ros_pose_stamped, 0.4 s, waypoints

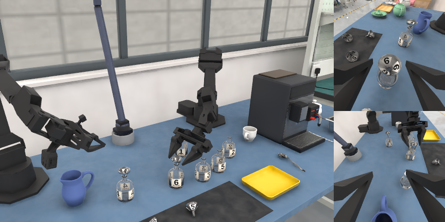R 297 -262 201, -9 80 -59, 100 9 -4, 60. L 406 -23 103, 9 -81 -58, -99 -13 3, 60. Camera 1073 -605 631, -73 58 -37, 62 78 1
right_pose: {position: {x: 0.2967, y: -0.2625, z: 0.2011}, orientation: {x: -0.608, y: -0.652, z: -0.294, w: 0.345}}
right_gripper: {position: 0.0601}
left_pose: {position: {x: 0.4063, y: -0.0229, z: 0.1028}, orientation: {x: 0.674, y: -0.580, z: 0.337, w: 0.311}}
left_gripper: {position: 0.0597}

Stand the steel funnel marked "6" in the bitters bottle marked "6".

right_pose: {position: {x: 0.2977, y: -0.2621, z: 0.2015}, orientation: {x: -0.605, y: -0.652, z: -0.298, w: 0.346}}
left_pose: {position: {x: 0.4047, y: -0.0206, z: 0.1043}, orientation: {x: 0.674, y: -0.579, z: 0.337, w: 0.311}}
